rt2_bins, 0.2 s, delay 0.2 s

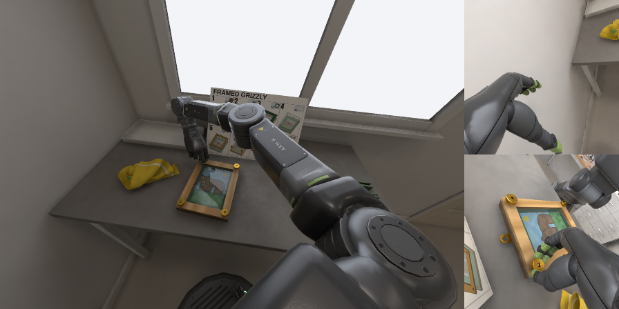R 541 -236 50, 0 -1 -100, -99 13 0, 16, tips 15 30 124, 24 62 125, 7 62 126, -10 42 56, -22 42 51. L 299 407 348, 0 0 -100, -100 0 0, 96, tips 15 12 123, 21 -106 124, 4 -106 125, -13 -107 122, -28 -104 102. Base. Head -36 41. Camera 110 -49 541, 55 -45 -71, -59 -81 6

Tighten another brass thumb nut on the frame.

0 128 128 129 128 128 44 251 128 130 127 128 127 128 129 127 128 128 128 128 128 128 128 128 128 128 128 128 128 0 128 128 128 128 128 128 128 128 128 128 128 128 128 128 128 128 128 128 128 128
